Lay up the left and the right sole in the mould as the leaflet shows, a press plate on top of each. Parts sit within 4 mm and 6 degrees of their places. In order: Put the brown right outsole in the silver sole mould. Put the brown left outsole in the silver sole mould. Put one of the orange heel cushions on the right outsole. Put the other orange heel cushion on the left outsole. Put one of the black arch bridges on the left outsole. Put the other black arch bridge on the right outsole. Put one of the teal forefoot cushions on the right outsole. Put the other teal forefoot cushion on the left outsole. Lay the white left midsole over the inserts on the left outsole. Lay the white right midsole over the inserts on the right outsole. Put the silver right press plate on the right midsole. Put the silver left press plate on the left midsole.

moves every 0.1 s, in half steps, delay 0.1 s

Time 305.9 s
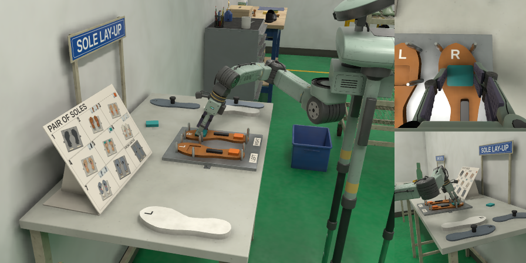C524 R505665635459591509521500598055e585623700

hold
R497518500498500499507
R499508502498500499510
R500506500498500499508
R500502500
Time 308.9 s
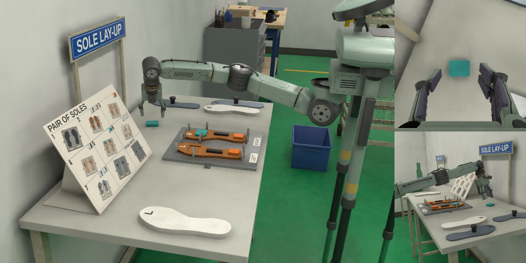C524 R451660667495591541599500513076e543616656

hold
R498508503
R495518506
R496532512
R498540516
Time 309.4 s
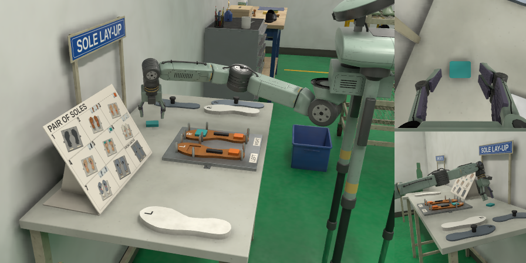C524 R451664668495591541599500513076e543618656

R498536516
R497526513500500500468
R499516507
R499508504
hold
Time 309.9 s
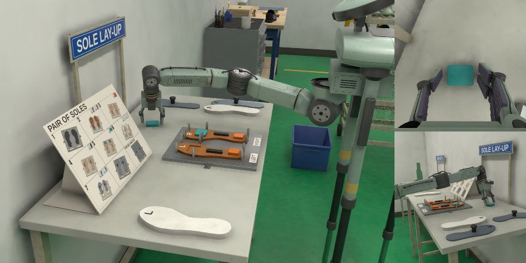C524 R450670671495591542599500512065e543622657

hold
hold
hold
hold
R500486500
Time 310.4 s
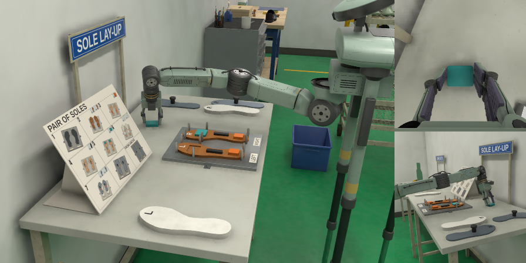C524 R450670671495591542599500512055e543622657

R503470500
R509442492498496499500
R516424482498492499500
R535424462497482498500e529450531
R556438442495474496500e542454553
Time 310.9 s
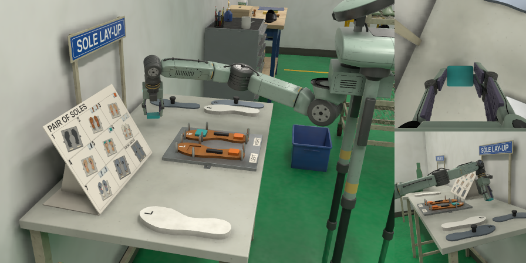C524 R454656667492591540598500519055e546614660

R567462431495468493500e548464558
R568482426495466493500
R566494422495464493500
R565496424494464495500
R559500424494464495500e526494528
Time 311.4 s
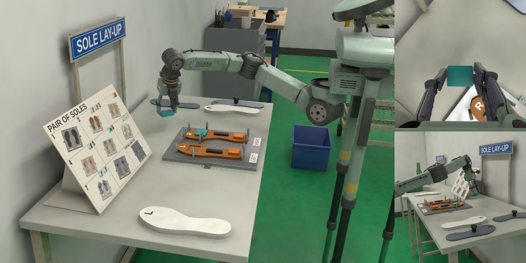C524 R471649647484593533587498549055e557608674

R555502426495464496500
R551504425495464496500
R545504429497464498500
R545508426498462499500
R542508426498464499500e502502504
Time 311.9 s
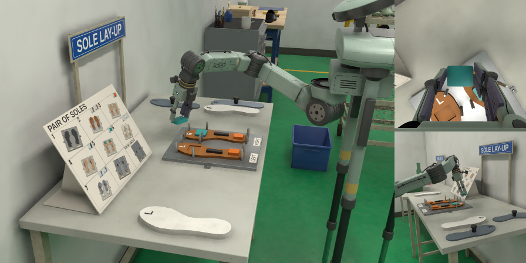C524 R484650628475594525567498574055e561608678

R537510430498464499500e498500499
R534510430500464500500
R534512430502462501500
R531512431503464502500
R526514437502468504500
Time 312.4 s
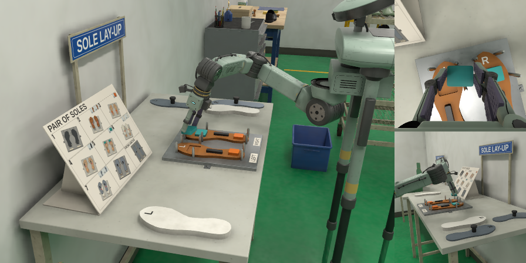C524 R494653610468593517539497592055e559609677

R522514443500470503500
R515510461502478501500e492502491
R510506475502486501500e497496495
R504504488
hold
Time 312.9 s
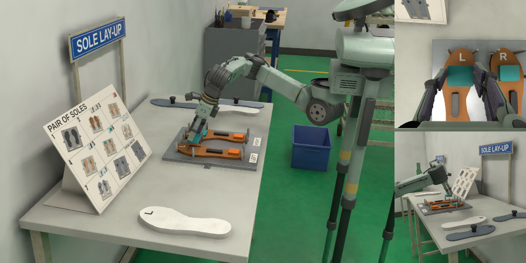C524 R497655600463592512522496597055e557610675

hold
hold
R500512500
R500526500
R500538500
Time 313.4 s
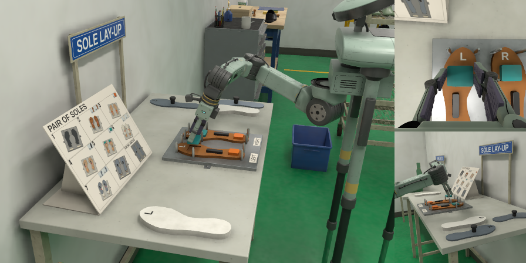C524 R497659600464592512522496597055e557611675

R500538500
R499528502
R500514500
R498504499
R495502496
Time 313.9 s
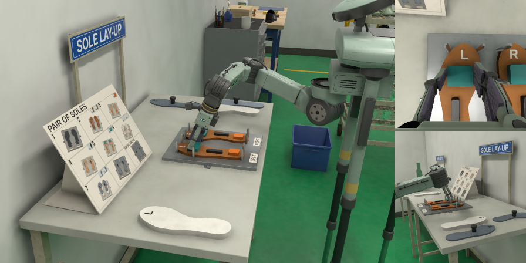C524 R497664600464592512523497597055e556614675

R494504498498498503500
R498506499496498505500
R502510501495500506500
R500518503498500506500
R499524502
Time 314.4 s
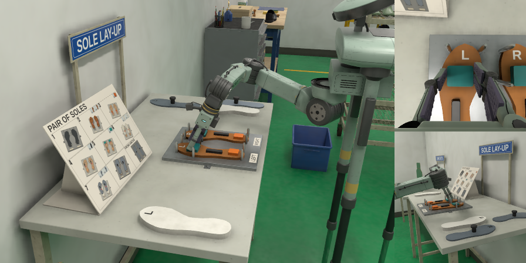C524 R497665600459591509522500598055e557616677

R496530502e500506503
R496530502
hold
hold
R498518503498502499507
R499508502498502499510
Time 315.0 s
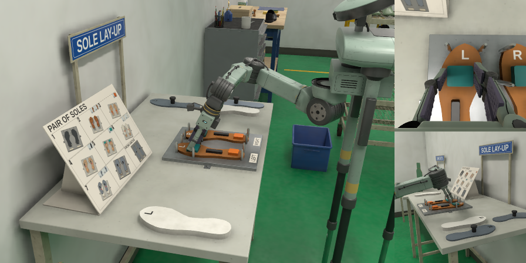C524 R497665600459591510522499598055e558615677

R499506502498502499508
R500502500
R502500501
R502496501
R502486501
